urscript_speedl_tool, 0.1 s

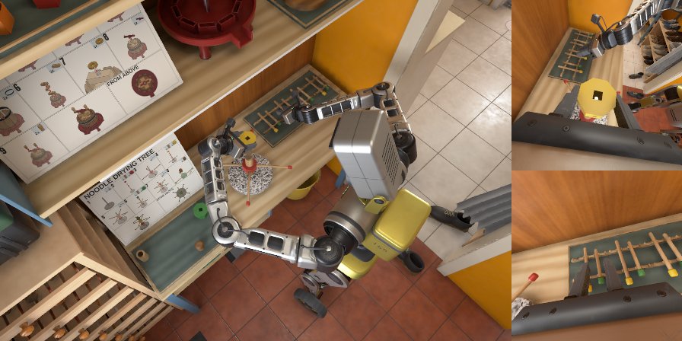R 90 1341 961, -50 64 58, 76 0 65, 26. L -55 1163 701, 57 64 52, 67 0 -74, 60. Base. Camera 1471, -2 90 44, 100 2 0

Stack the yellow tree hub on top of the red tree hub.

speedl(in_tool([0.000, 0.000, 0.000, 0.00, 0.00, 0.00]), a=5) # right
rq_move(196) # right
speedl(in_tool([-0.009, 0.000, 0.007, 0.00, 0.00, 0.00]), a=5) # left
rq_move(140) # left
set_base([0.000, 0.000, 0.00])
